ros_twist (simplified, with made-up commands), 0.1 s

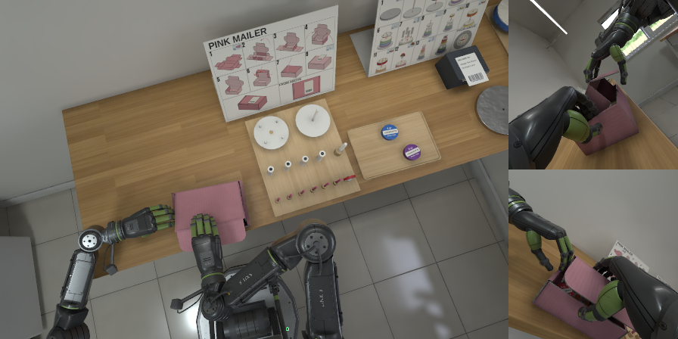R 427 31 116, 51 3 -86, 86 4 51, 81, tips 16 4 124, 21 100 124, 4 100 124, -13 98 121, -27 92 108. L 483 124 77, 6 -69 -72, -5 72 -69, 16, tips 15 -31 124, 21 -62 125, 4 -62 125, -12 -62 121, -28 -64 109. Base. Camera 376 -121 1050, 22 -4 -97, -21 -98 0

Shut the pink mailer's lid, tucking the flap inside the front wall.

right_twist: {linear: {x: -0.023, y: -0.005, z: 0.049}, angular: {x: -0.02, y: 0.47, z: -0.02}}
right_gripper: {position: 0.093}
right_thumb: {thumb_x: -0.002, thumb_y: -0.046, thumb_z: 0.000}
right_index: {index_x: 0.004, index_y: 0.014, index_z: 0.005}
right_middle: {middle_x: 0.000, middle_y: 0.036, middle_z: 0.005}
right_ring: {ring_x: 0.000, ring_y: 0.021, ring_z: 0.000}
right_little: {little_x: -0.005, little_y: 0.046, little_z: -0.022}
left_twist: {linear: {x: 0.000, y: 0.000, z: 0.000}, angular: {x: 0.00, y: 0.00, z: 0.00}}
left_gripper: {position: 0.001}
left_thumb: {thumb_x: 0.000, thumb_y: 0.000, thumb_z: 0.000}
left_index: {index_x: 0.000, index_y: 0.000, index_z: 0.000}
left_middle: {middle_x: 0.000, middle_y: 0.000, middle_z: 0.000}
left_ring: {ring_x: 0.000, ring_y: 0.000, ring_z: 0.000}
left_little: {little_x: 0.000, little_y: 0.000, little_z: 0.000}
cmd_vel: {linear: {x: 0.000, y: 0.000}, angular: {z: 0.00}}
